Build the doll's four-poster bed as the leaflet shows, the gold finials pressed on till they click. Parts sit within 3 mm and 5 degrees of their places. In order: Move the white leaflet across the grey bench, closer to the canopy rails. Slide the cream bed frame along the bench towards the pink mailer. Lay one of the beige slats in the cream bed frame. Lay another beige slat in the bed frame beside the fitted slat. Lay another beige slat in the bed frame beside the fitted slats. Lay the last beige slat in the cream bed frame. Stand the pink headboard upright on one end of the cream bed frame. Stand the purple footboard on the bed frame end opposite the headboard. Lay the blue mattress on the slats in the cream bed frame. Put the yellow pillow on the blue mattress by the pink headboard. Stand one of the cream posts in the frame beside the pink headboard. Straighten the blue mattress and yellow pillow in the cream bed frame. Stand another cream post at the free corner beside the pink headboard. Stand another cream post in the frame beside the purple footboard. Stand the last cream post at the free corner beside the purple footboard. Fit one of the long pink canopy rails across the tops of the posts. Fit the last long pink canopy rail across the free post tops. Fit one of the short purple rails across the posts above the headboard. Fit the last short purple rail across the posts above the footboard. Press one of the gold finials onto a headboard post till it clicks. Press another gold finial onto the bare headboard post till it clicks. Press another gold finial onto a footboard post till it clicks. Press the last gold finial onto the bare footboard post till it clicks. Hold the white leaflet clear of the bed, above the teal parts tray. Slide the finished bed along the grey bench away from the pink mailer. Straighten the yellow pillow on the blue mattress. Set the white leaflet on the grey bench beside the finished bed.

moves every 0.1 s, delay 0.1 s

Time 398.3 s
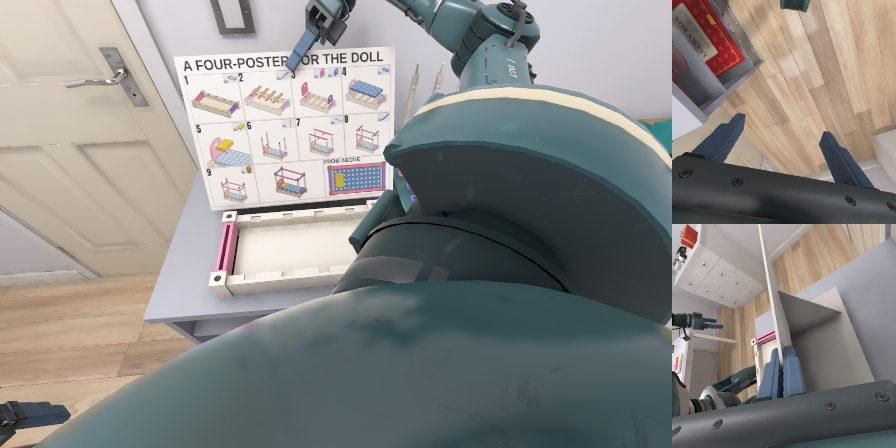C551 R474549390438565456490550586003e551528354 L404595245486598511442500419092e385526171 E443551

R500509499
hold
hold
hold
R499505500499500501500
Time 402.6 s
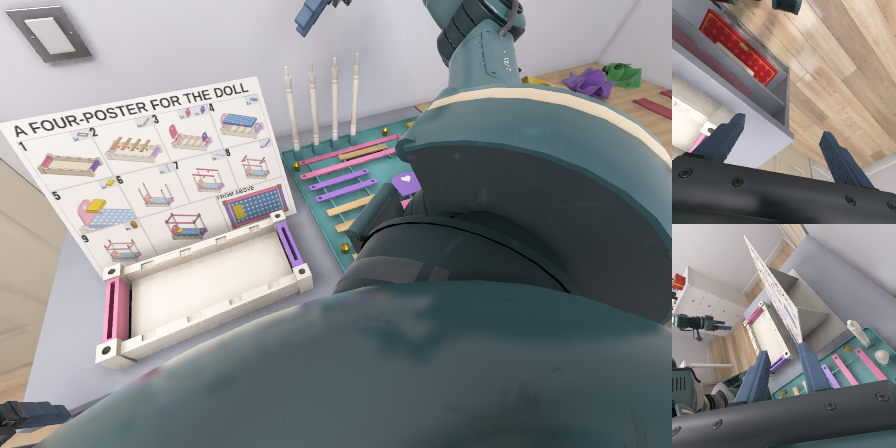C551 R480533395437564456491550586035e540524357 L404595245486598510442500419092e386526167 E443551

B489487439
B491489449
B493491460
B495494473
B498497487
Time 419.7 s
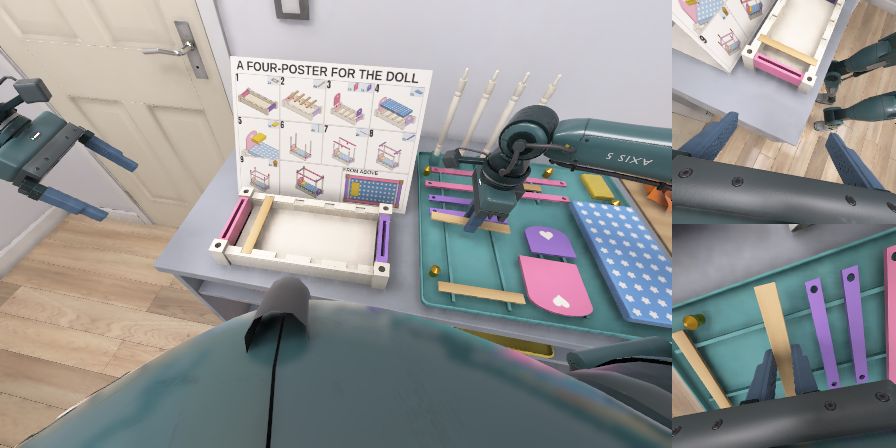C552 R562604335499600500530500595019e618534287 L403577332557582503506500400108e367529255 E491552

R460489500500518500500
R459490500500519500500
R458489501500519500500
R458490500500519500500
R458492500500519501500
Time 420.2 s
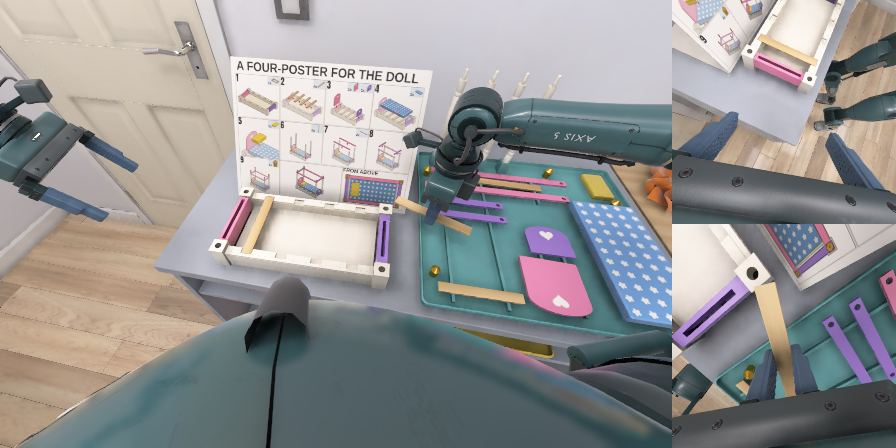C552 R541598335500600500561500579019e607533301 L403577332557582503506500400108e367529255 E491552

R459494500500519501500
R459495500500519500500
R459496500500519500500
R458497499500519500500e466497521
R458499499500519501500
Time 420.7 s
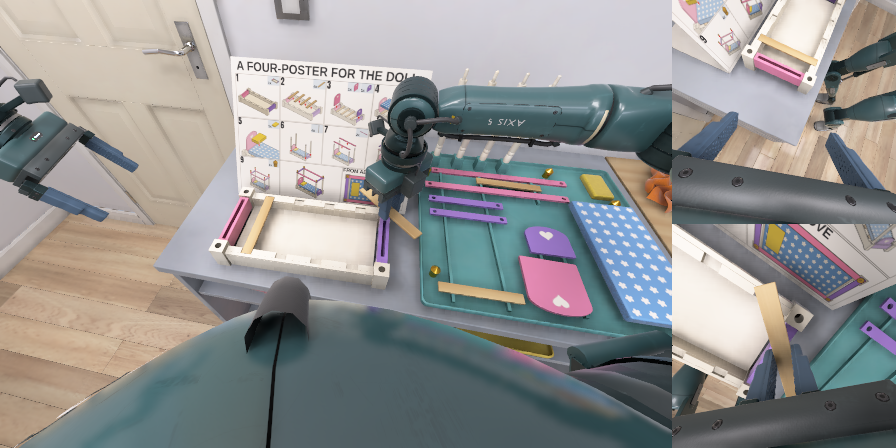C552 R521596335500600500583500556019e594534311 L403577332557582503506500400108e367529255 E491552

R459501500501519501500
R459503500500519500500
R459504500500519500500
R459505499500519500500
R459505499501519500500
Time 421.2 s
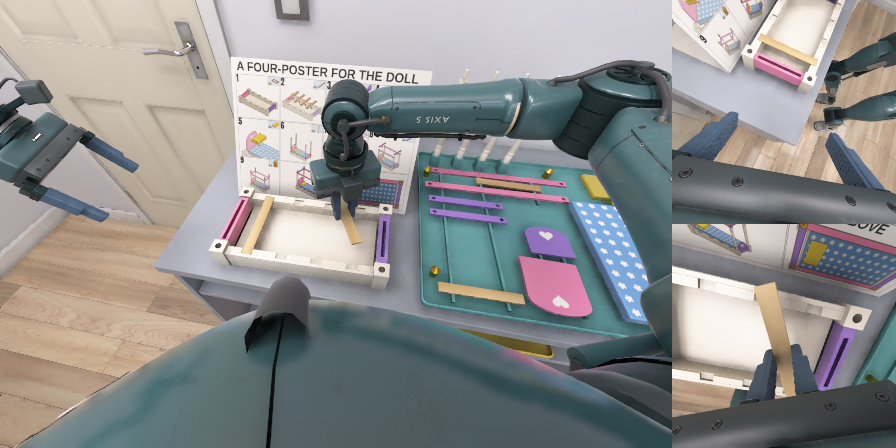C552 R499597335501600500597500524019e574535320 L403577332557582503506500400108e367529255 E491552

R459506500500518500500
R459507500500518501500
R462508500500518501500
R466510500501516500500
R478514500501510500500
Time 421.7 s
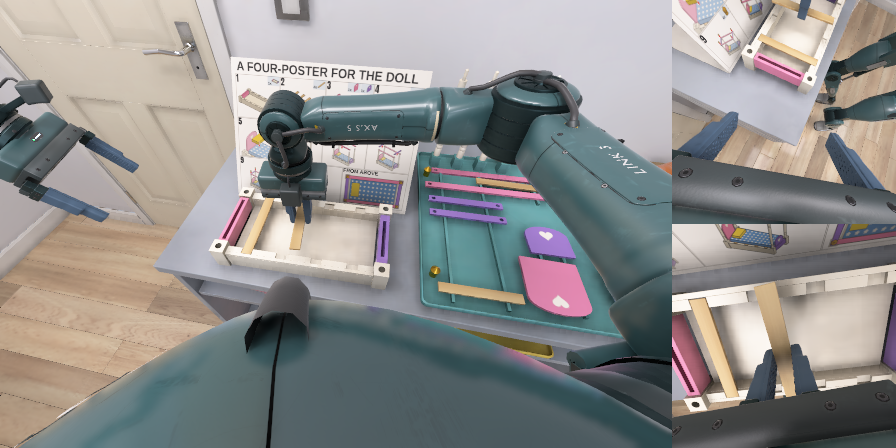C552 R478601335500600499600499490019e553538323 L403577332557582503506500400108e367529255 E491552

R490516500
R498510500500501501500
R500503500
R500500500
hold
R500501500
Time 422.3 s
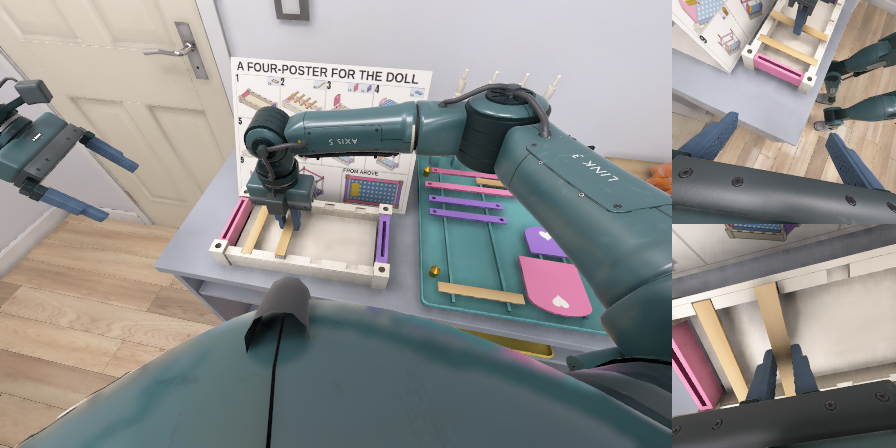C552 R473606334500600500599500484019e546541322 L403577332557582503506500400108e367529255 E491552

R500504500
R500508499500501500500
R500509499
R500507500
R500504500
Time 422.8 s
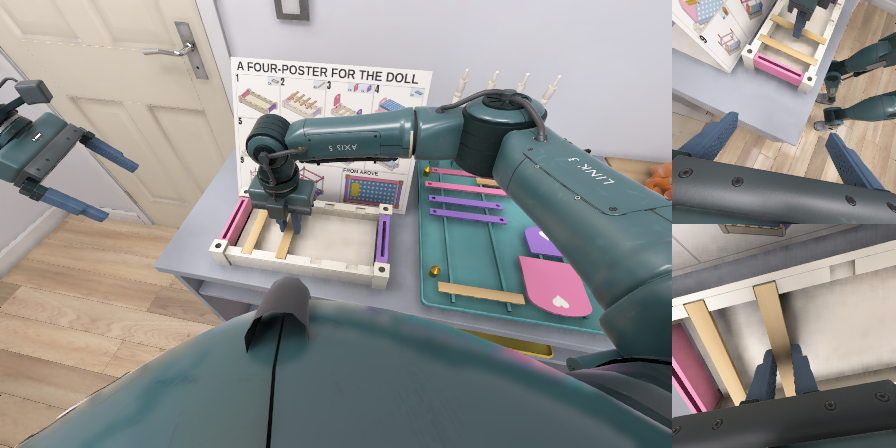C552 R473609334500600500599500483019e546543322 L403577332557582503506500400108e367529255 E491552

R500502500
hold
hold
R500502500500500500511
hold
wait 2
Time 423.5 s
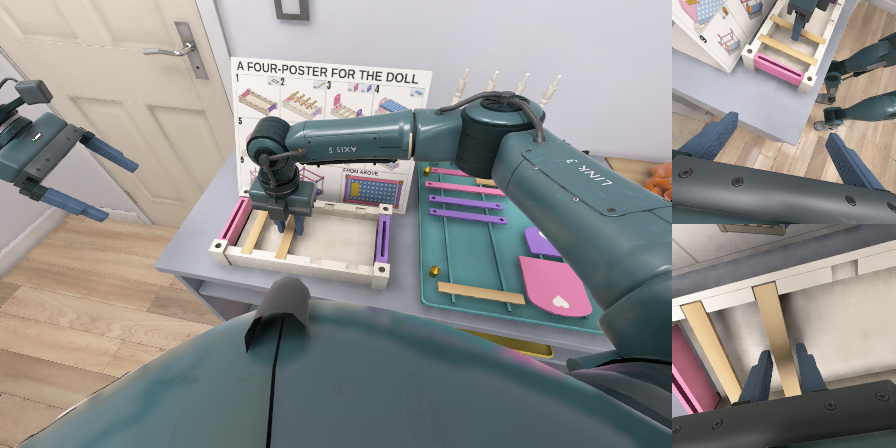C552 R473609334500600500599500483030e546543322 L403577332557582503506500400108e367529255 E491552

hold
hold
R502490499500499500500
R505482498501497501500
R516481496503493502500
R527487492505488503500
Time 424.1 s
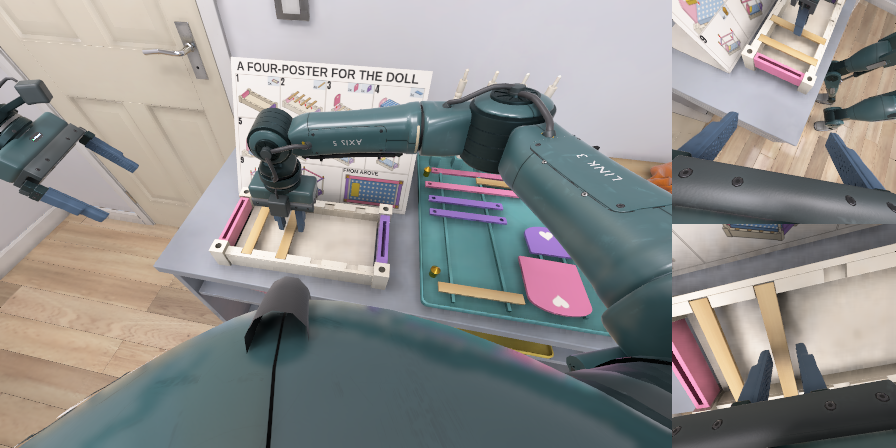C552 R475605334499600501599501486030e548541322 L403577332557582503506500400108e367529255 E491552

R533490490507485504500
R535491489507483505500
R536492488507483505500
R536493488507483505500e550493488
R536493488506483504500e547491485
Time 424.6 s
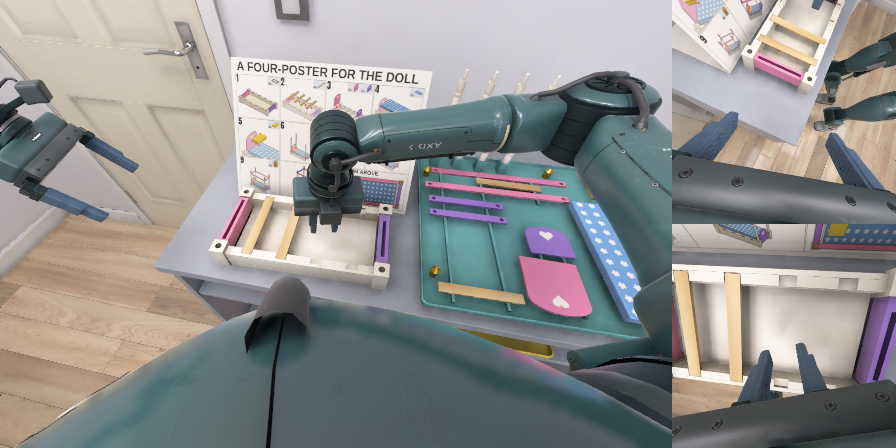C552 R495599327487598513598510519030e576537319 L403577332557582503506500400108e367529255 E491552

R536493489506483504500
R536494489507484505500
R536496488507484505500
R536497487507483504500
R536498487506483504500
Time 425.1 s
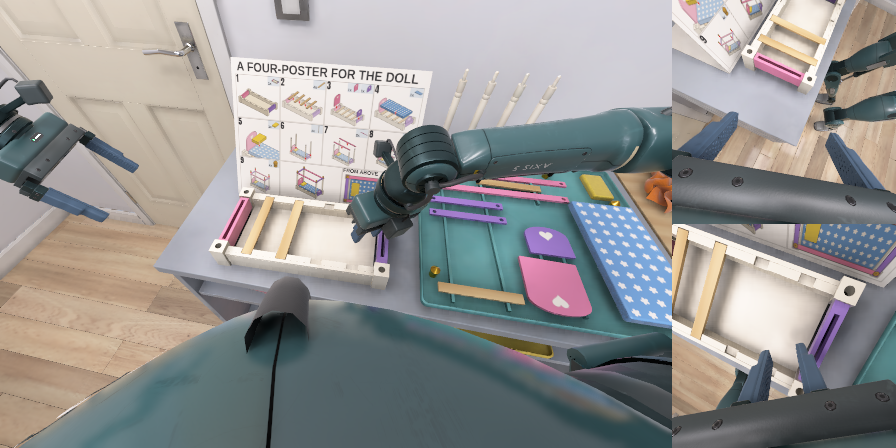C552 R514596321473594520586514550030e603535305 L403577332557582503506500400108e367529255 E491552

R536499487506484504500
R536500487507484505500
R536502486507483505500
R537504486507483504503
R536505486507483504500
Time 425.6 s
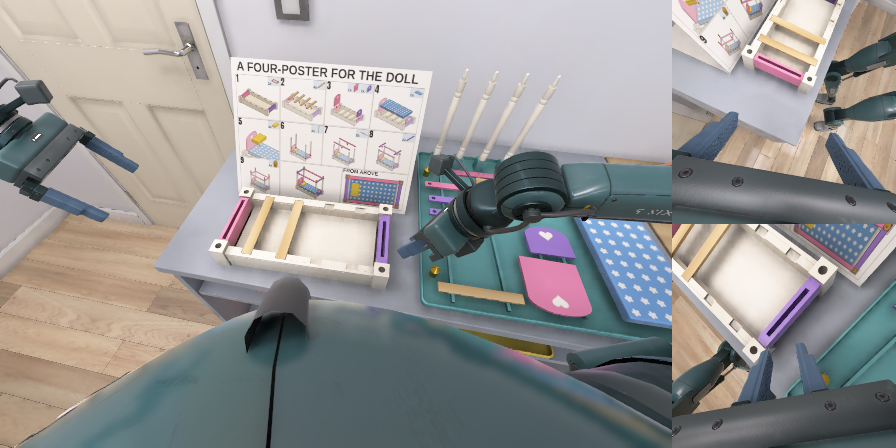C552 R531596314460589521567513573031e621535282 L403577332557582503506500400108e367529255 E491552

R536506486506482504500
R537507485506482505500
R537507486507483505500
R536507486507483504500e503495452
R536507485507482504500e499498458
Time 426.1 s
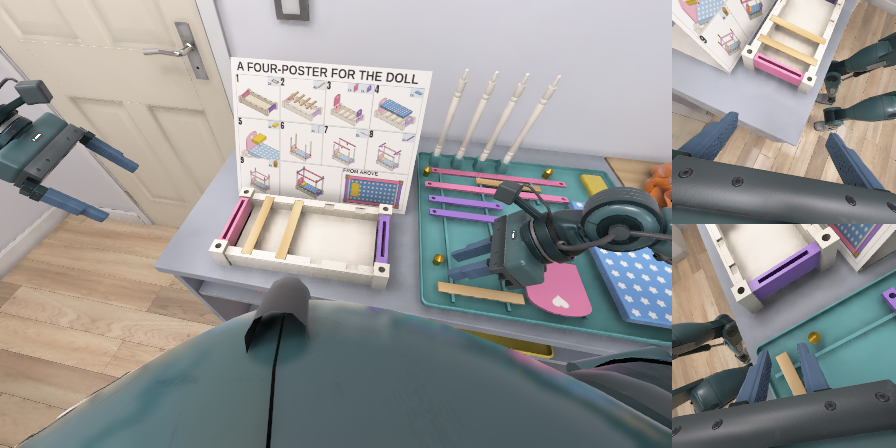C552 R550599306446582517541508591033e630531249 L403577332557582503506500400108e367529255 E491552

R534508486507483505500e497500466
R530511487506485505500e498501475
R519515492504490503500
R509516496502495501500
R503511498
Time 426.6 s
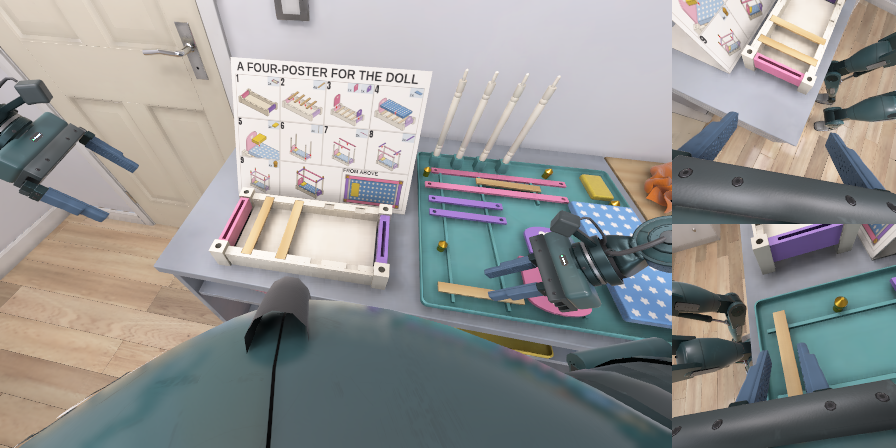C552 R565606301436576512518500598033e629531234 L403577332557582504506500400108e367529255 E491552

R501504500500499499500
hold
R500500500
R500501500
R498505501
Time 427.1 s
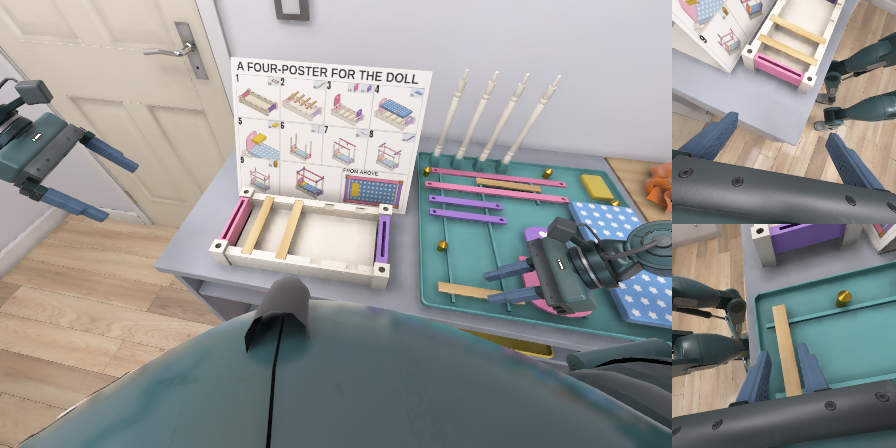C552 R565607301437577511517500599033e630531235 L403577332557582503506500400108e367529255 E491552

R497510501
R498512501
R499511501
R499510500
R500509500
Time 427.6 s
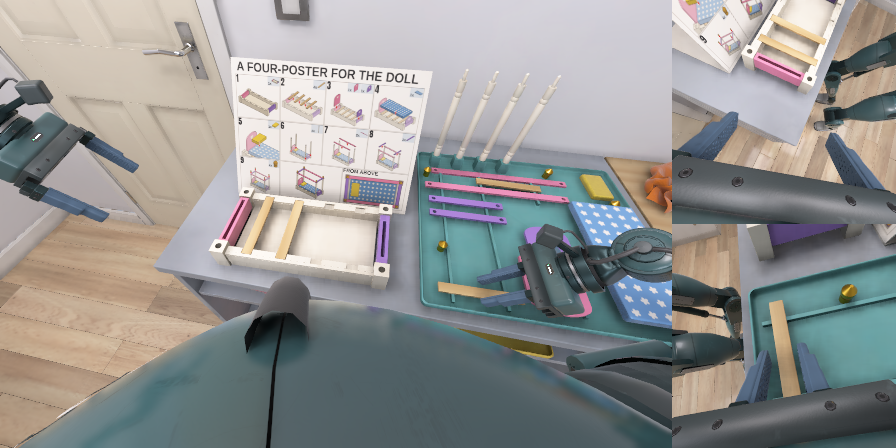C552 R564612301437577511517500599033e630531239 L403577332557582503506500400108e367529255 E491552

hold
hold
R500500500
R500500500500500500467
hold
hold
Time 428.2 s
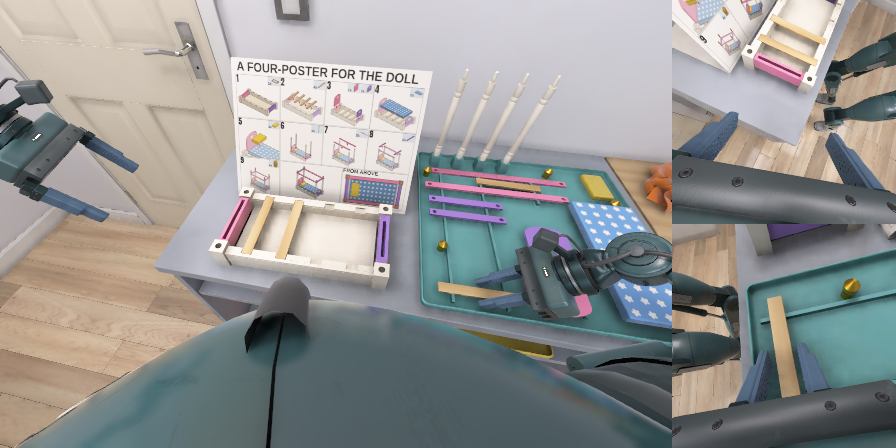C552 R564614301437577511517500599027e630531240 L403577332557582503506500400108e367529255 E491552

hold
hold
hold
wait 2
R497492500500499500500
R493484500500497500500
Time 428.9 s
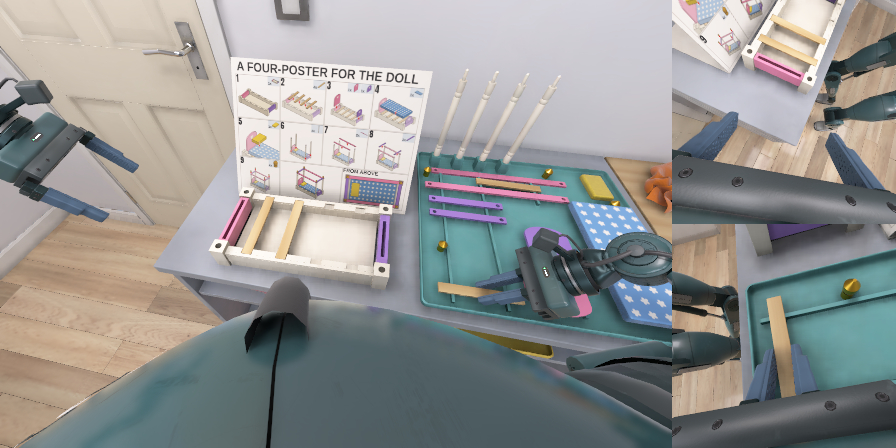C552 R564613301437577511517500599019e630531240 L403577332557582503506500400108e367529255 E491552

R483483501500491500500
R474487502500486500500
R468488503500483500500
R466487502500481501500
R464486502500480501500
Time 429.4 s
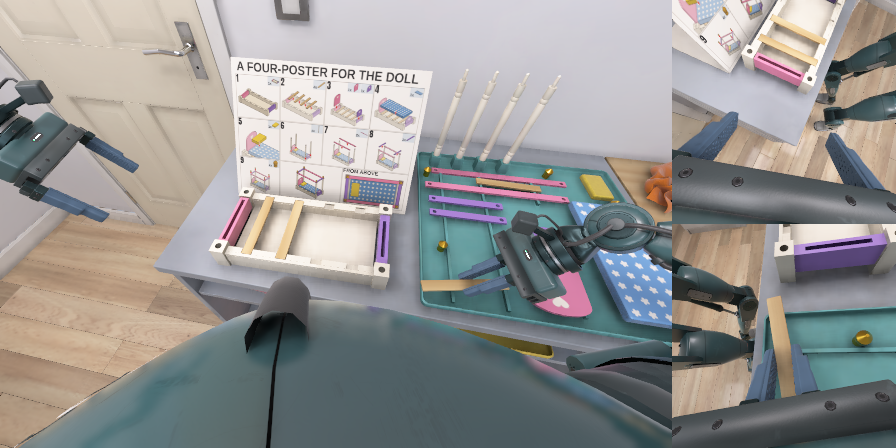C552 R550605302436577494491500600019e630532253 L403577332557582503506500400108e367529255 E491552

R465487503500481500500
R465488504500481500500
R466489505500481500500
R467490507500481501500e480499551
R467491508500481501500
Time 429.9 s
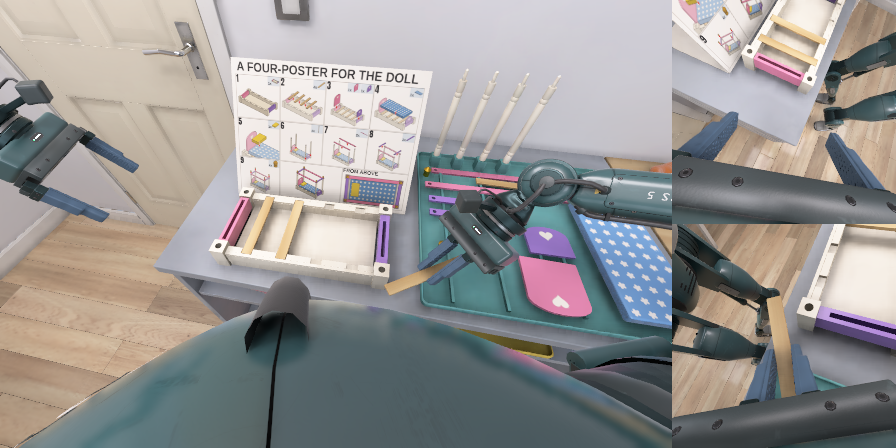C552 R532599304442577472456500590019e623534279 L403577332557582503506500400108e367529255 E491552

R468493510501482500500
R469495512501482500500
R469497515500481500500
R470499517500481500500
R471500518500481500500
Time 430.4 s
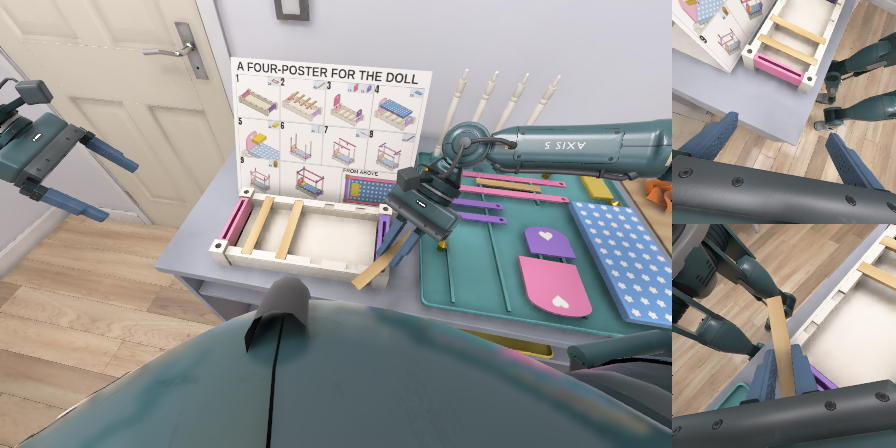C552 R517597310454577456430500572019e609534299 L403577332557582503506500400108e367529255 E491552

R471501520500481500500e454501534
R471502522500481500500
R472503523501481500500
R471504524501481500500
R472505523500482500500
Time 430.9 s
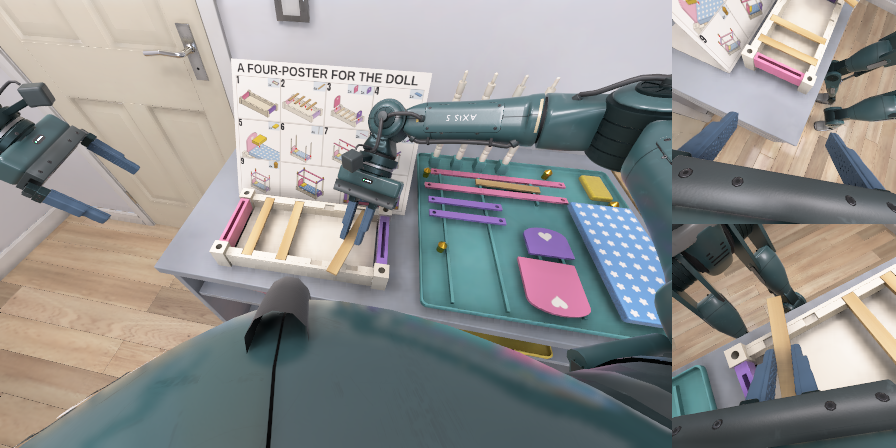C552 R502598321473577442409499542019e583537317 L403578332557582503506500400108e367529255 E491552

R474506522500483500500
R477508520501484500500
R485512514501489500500
R493516507501495500500
R499512502
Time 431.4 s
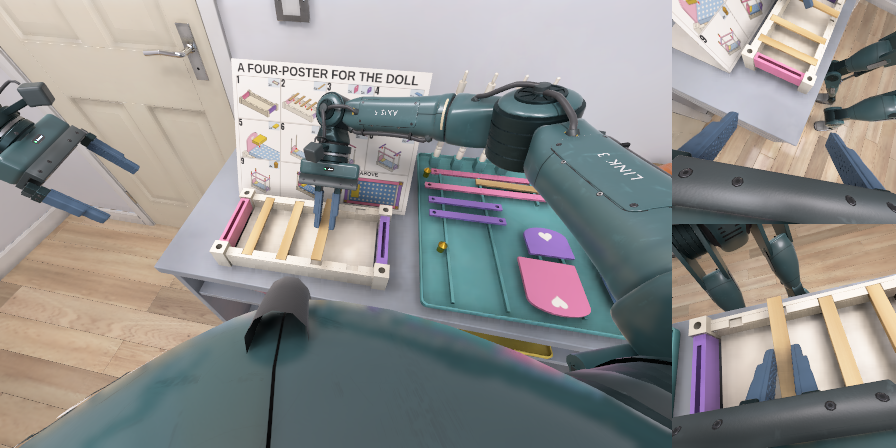C552 R491604331489577437401499517019e555542322 L403578332557582503506500400108e367529255 E491552

hold
R500500501
hold
hold
R500504500500499500500
R499508500
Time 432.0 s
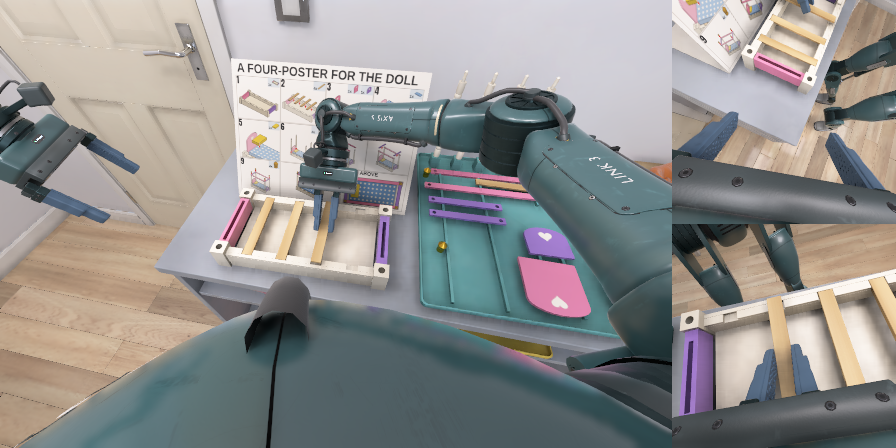C552 R490605332489577438401499517019e554543322 L403578332557582503506500400108e367529255 E491552

R499509500
R500507500
R500504500
R500502500
hold
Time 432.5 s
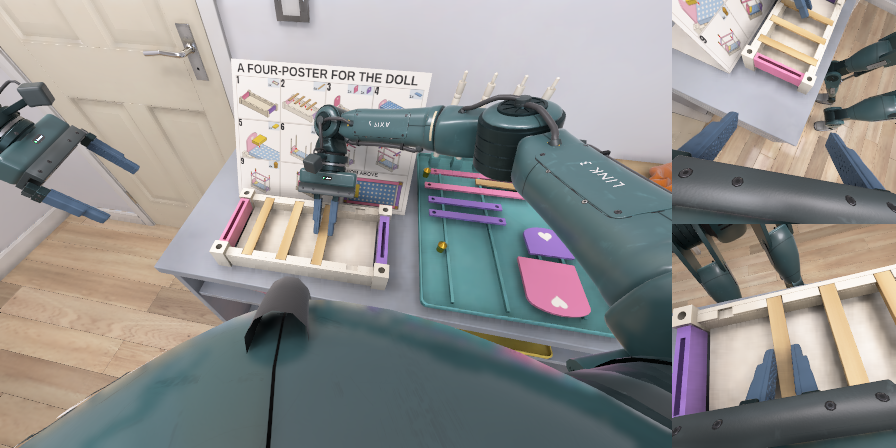C552 R490608332489577438401499516019e553544322 L403578332557582504506500400108e367529255 E491552

hold
R500502500500500500511
hold
hold
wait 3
R501491500500501500500
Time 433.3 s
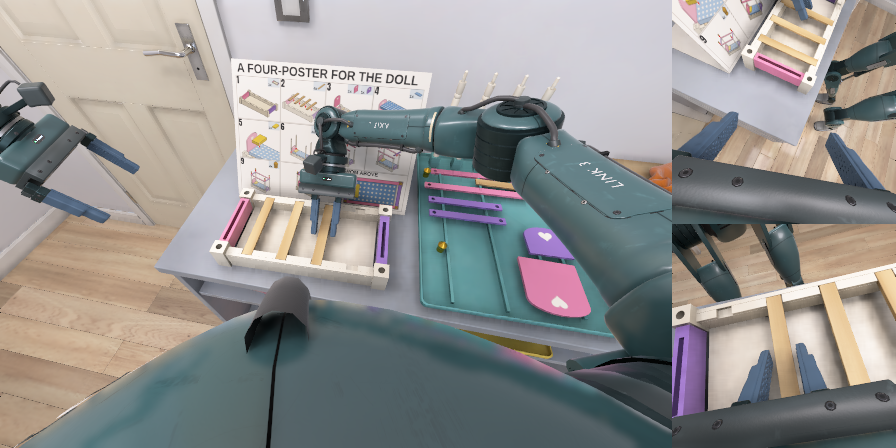C552 R490608332489577438401499516030e553545322 L403578332557582503506500400108e367529255 E491552

R505482498501502499500
R516482491502507498500
R527487484502513497500e549483497
R535490480502517497500e559483491
R538491479502518497500e561485484
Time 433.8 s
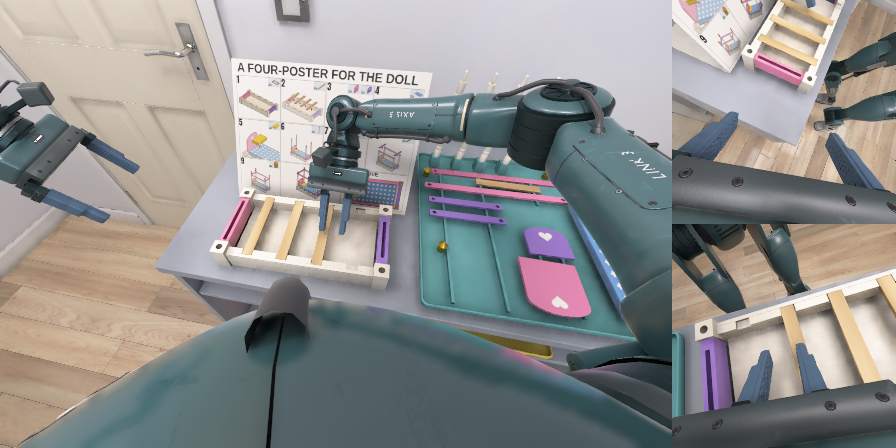C552 R497602328485579441403501526030e566538322 L403577332557582503506500400108e367529255 E491552

R539492478502518497500e558488479
R539492478502518496500e554488475
R539493479502518496500e552490471
R540493483502517496500e548489466
R542495487502517496500
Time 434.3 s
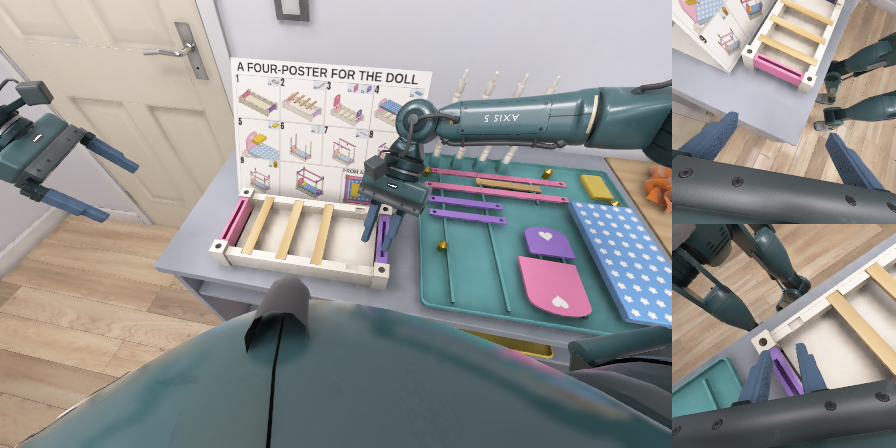C552 R519597315471583453420505559030e602530306 L403577332557582503506500400108e367529255 E491552

R542495493502518496500
R544496499502518496500
R545497505502517496500
R546500512502517496500
R547501519502517495500
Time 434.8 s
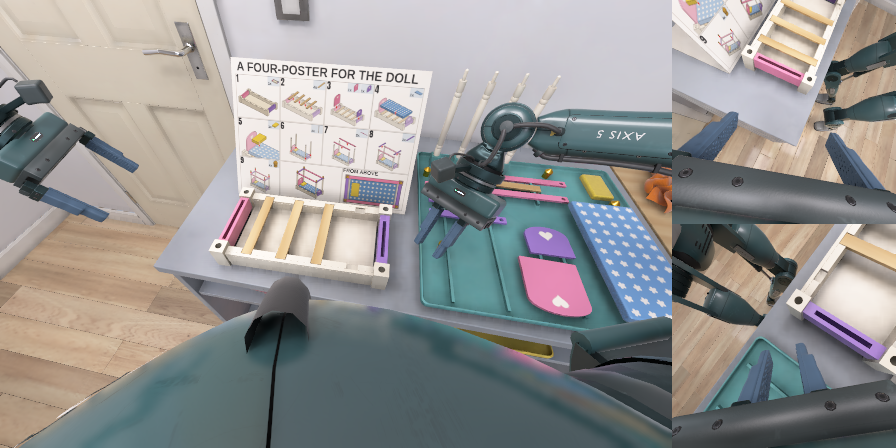C552 R542594314464587468444507582030e620530284 L403577332557582503506500400108e367529255 E491552

R546502525502516496500
R545503530502515496500
R543505534502515496500
R541505536502514497500
R538505537502512497500e498497505
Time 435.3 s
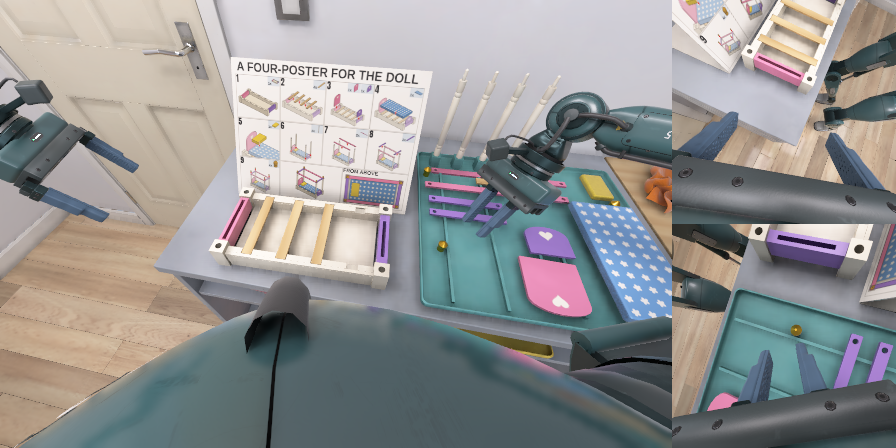C552 R564596328462591481468507595030e624531276 L403577332557582504506500400108e367529255 E491552

R538506538502512497500e495497509
R538506539502513497500e493499512
R539506538502513496500e493501514
R539505539502512496500e490499518
R538505538502512497500
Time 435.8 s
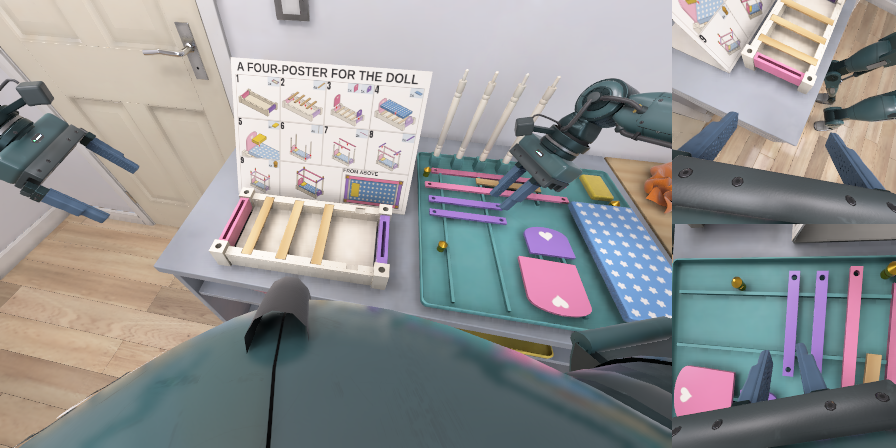C552 R585599348464593493492505600030e622530281 L403577332557582503506500400108e367529255 E491552

R539506539503512497500
R538507538503512497500
R536508536502512497500
R531510531502511497500
R519514520
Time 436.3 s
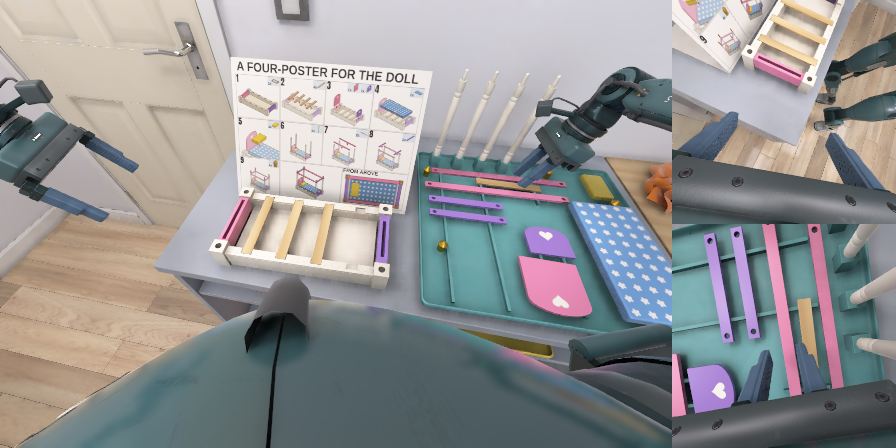C552 R605602368468595503514501599030e613532294 L403577332557582504506500400108e367529255 E491552

R508516510501503499500
R502511503
R500504501
hold
hold
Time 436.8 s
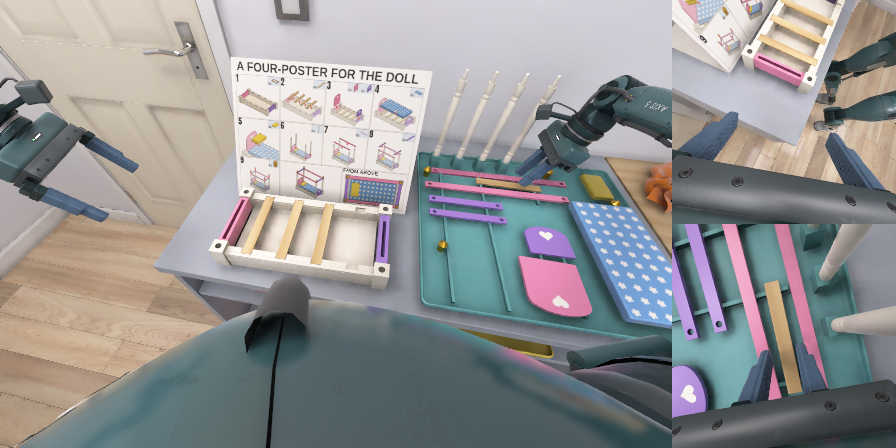C552 R611607374469595507521500598030e608537300 L403577332557582503506500400108e367529255 E491552

hold
hold
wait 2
R500505501500500500496
R500510501500500500494
R500512501
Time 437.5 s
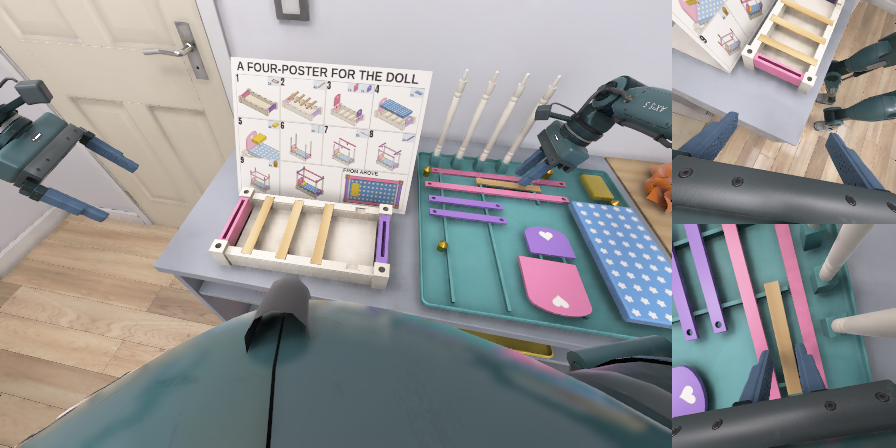C552 R611609374470595507520500598024e607538301 L403577332557582503506500400108e367529255 E491552

R501509501
R500505501
R500502501
hold
hold
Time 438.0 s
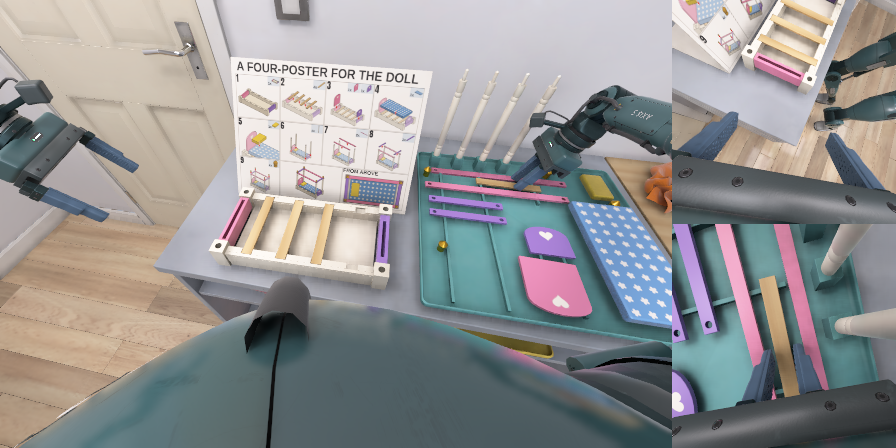C552 R611612374470595507520500598024e606539302 L403577332557582503506500400108e367529255 E491552

R500503500
R500506500
R500507500
R500507499
R500505499
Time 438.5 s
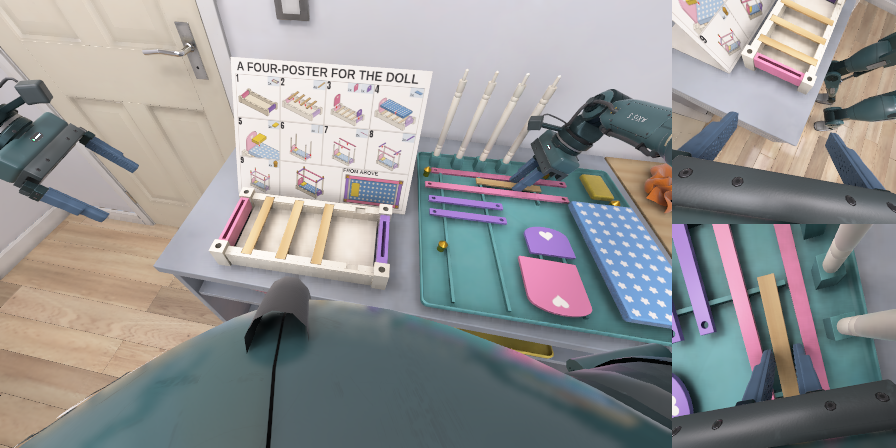C552 R611614374470595507521500598024e605541302 L403577332557582503506500400108e367529255 E491552

R500502500
hold
hold
R500500500500500500476
hold
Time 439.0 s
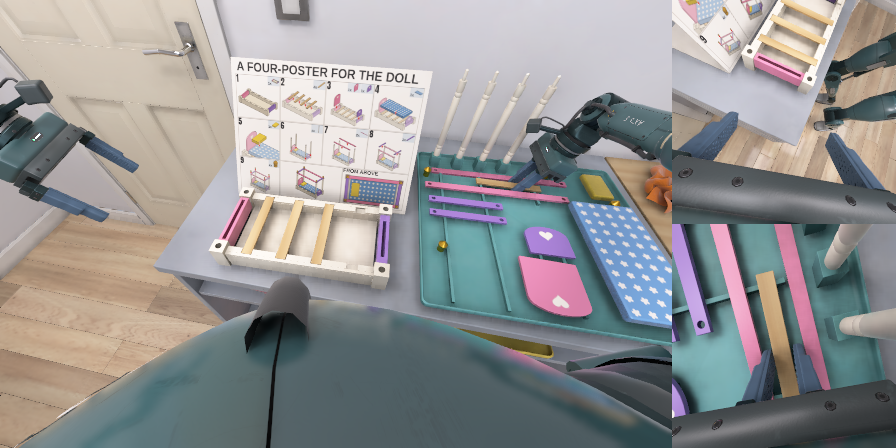C552 R611615374470595507521500598024e605541302 L403577332557582503506500400108e367529255 E491552

hold
hold
hold
hold
R498492498500499499500
R494485495500497499500
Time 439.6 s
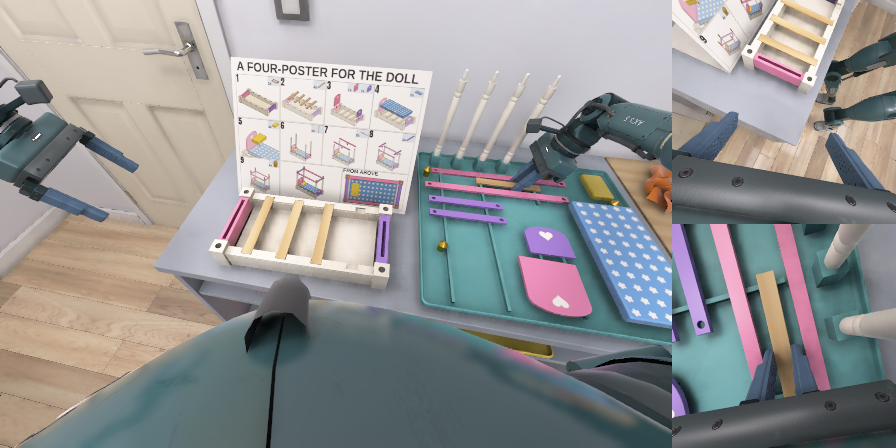C552 R611615374470595507520500598019e605541302 L403577332557582503506500400108e367529255 E491552

R483484486500493500500
R470487477500488501500
R462488470500485501500e522482476
R459488467500483500500e518486478
R458489467499483500500e515492481
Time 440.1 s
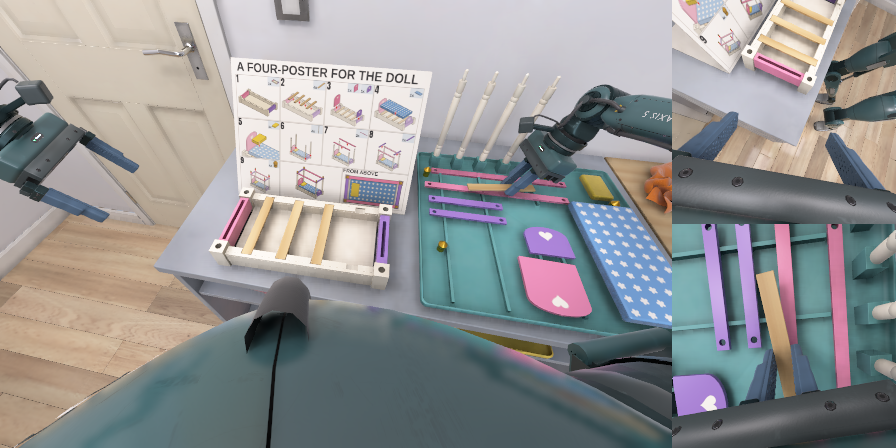C552 R597608363470595501502499600019e614533292 L403577332557582503506500400108e367529255 E491552

R458489467499483501500e509495483
R458488467499483501500e507494488
R457488467499482500500
R456490470499482500500
R456491472500481500500
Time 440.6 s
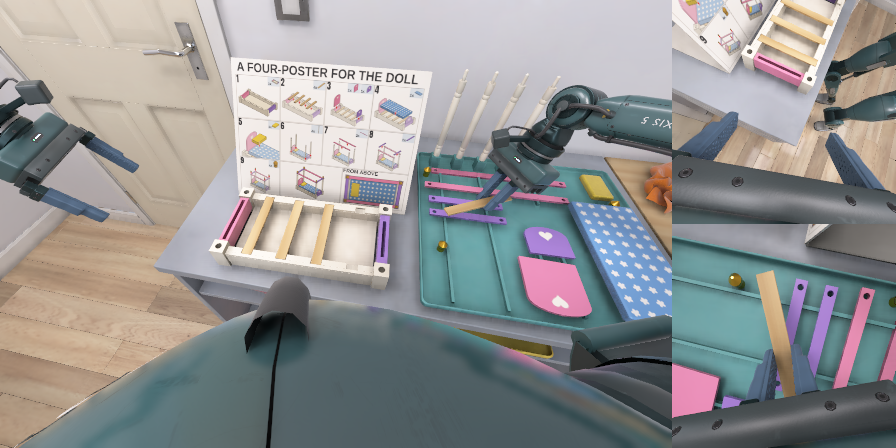C552 R575602346471595491470499595019e620530285 L403577332557582503506500400108e367529255 E491552

R457492475500481500500
R457493478499481501500
R457494482499481501500
R459496485499482500500e483493523
R460498489500482500500
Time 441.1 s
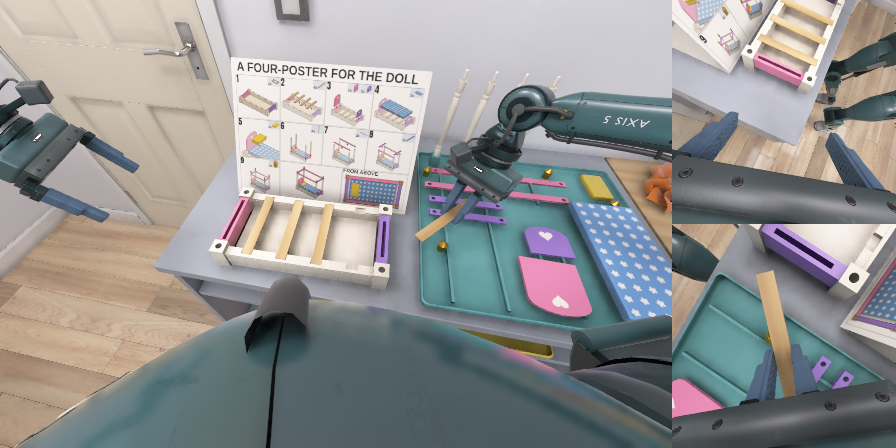C552 R552598333476595482439500579019e616529290 L403577332557582503506500400108e367529255 E491552

R460499493500482500500
R461500495499481500500
R462501498500481501500
R462502501500482501500
R462503503500482500500
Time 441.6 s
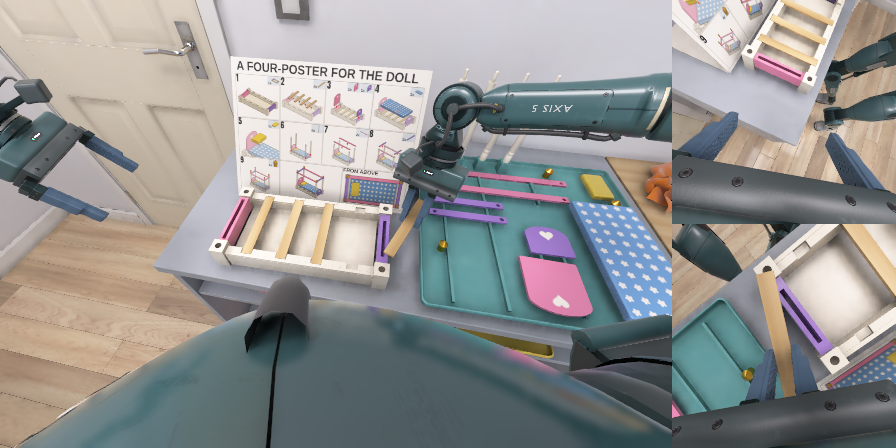C552 R529598331485595474414500551019e599527307 L403577332557582503506500400108e367529255 E491552

R463503504500482500500e461499525
R464504504500482500500
R466506504500483500500
R469508503500485501500
R480512502501490501500
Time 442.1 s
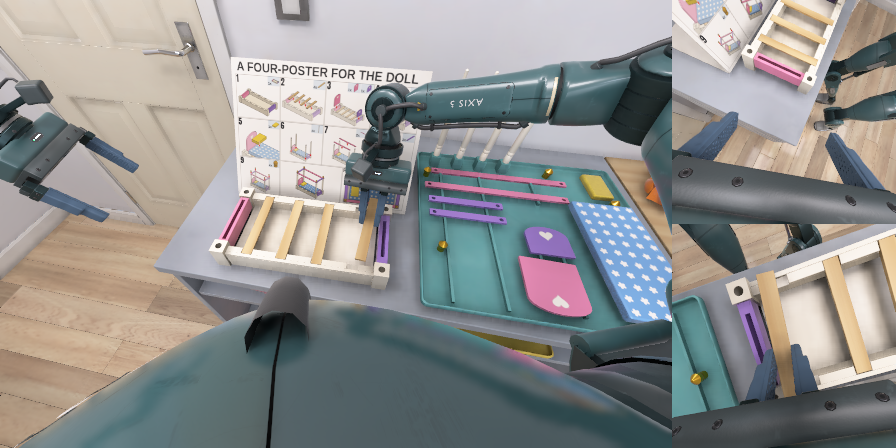C552 R512600332494595470403501523019e583528317 L403577332557582503506500400108e367529255 E491552

R491515501501495500500
R497511500
hold
hold
hold
hold
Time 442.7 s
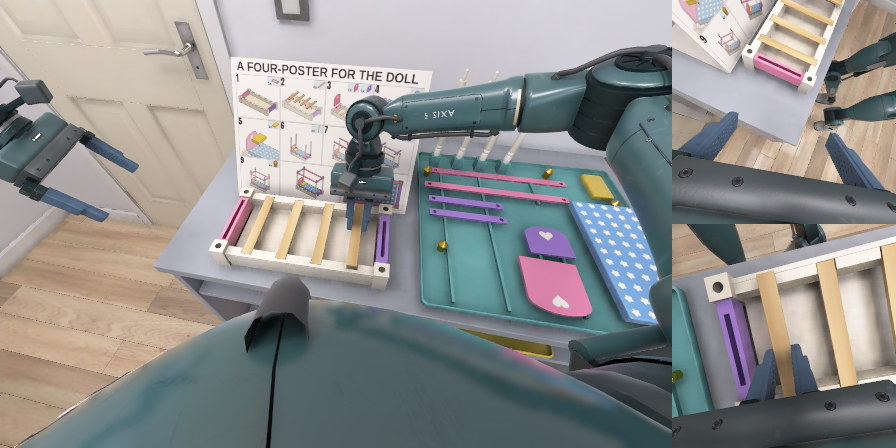C552 R508605333495595470401500516019e576531320 L403577332557582503506500400108e367529255 E491552

hold
R501504500
R502508499500501501500
R502510499
R500508499
R500505500
